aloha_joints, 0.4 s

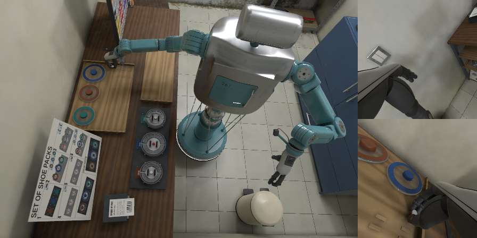R joints -36 20 71 85 27 -54 27, -5 -739 25, 0 -2 -100, 6 -100 2, 10, tips 15 33 125, 24 57 126, 6 59 126. L joints 49 53 -35 129 47 -97 51, 445 251 270, 0 0 -100, -100 0 0, 96, tips 15 12 123, 21 -106 124, 4 -106 125. Torso joints 410. Base. Camera 766 -179 1176, -43 -3 -90, -27 96 9
[0.849, 0.919, -0.612, 2.258, 0.821, -1.693, 0.894, 1.00, 0.015, 0.012, 0.123, 0.021, -0.106, 0.124, 0.004, -0.106, 0.125, -0.625, 0.358, 1.235, 1.491, 0.479, -0.951, 0.464, 0.10, 0.015, 0.033, 0.125, 0.024, 0.057, 0.126, 0.006, 0.059, 0.126, 0.410, 0.000, 0.000, 0.000]

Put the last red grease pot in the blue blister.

[0.849, 0.919, -0.612, 2.258, 0.821, -1.694, 0.894, 1.00, 0.015, 0.012, 0.123, 0.021, -0.106, 0.124, 0.004, -0.106, 0.125, -0.625, 0.358, 1.235, 1.490, 0.479, -0.950, 0.464, 0.00, 0.016, 0.041, 0.123, 0.023, 0.055, 0.125, 0.006, 0.054, 0.124, 0.410, 0.000, 0.000, 0.000]
